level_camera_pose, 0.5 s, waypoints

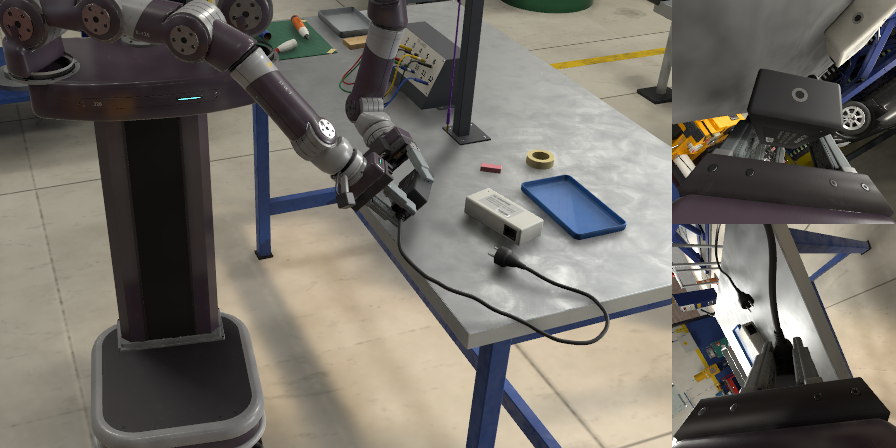R 142 884 1430, 74 68 0, -68 74 1, 27. L 165 889 1526, 40 38 -84, 68 -73 -1, 69. Camera 955, 1 54 84, 100 -2 0
R536721607574568500432574501027 L541722631540538416568427499069

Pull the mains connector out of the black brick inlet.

R535721606574568500432574501017 L541722632540537416568426500059
